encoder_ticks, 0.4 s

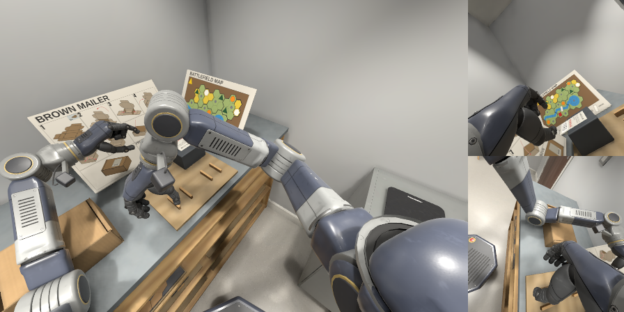R joints 6 79 -56 94 82 -98 -4, 374 67 1012, -1 -18 -98, 4 98 -18, 60, tips 15 9 124, 21 84 126, 4 84 125, -13 85 122, -28 87 109. L joints 23 49 -11 70 89 -72 -60, 639 136 1043, 41 -67 -61, -32 53 -79, 25, tips 15 -19 124, 15 -74 125, 6 -44 75, -10 -40 66, -21 -39 60. Torso joints 512. Base. Head -19 43. Camera 113 -27 1379, 69 -25 -68, -33 -94 0
2111,2948,1415,3123,2982,936,1998,60,15,9,124,21,84,126,4,84,125,-13,85,122,-28,87,109,2310,2610,1918,2846,3059,1225,1365,25,15,-19,124,15,-74,125,6,-44,75,-10,-40,66,-21,-39,60,512,0,0,2048,1826,2534

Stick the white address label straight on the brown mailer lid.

2111,2948,1415,3123,2982,936,1998,60,15,9,124,21,84,125,4,85,125,-12,85,122,-28,87,109,2310,2610,1918,2846,3059,1225,1365,25,15,-19,125,15,-75,125,6,-44,75,-10,-40,66,-22,-39,60,512,4,-4,2035,1827,2534
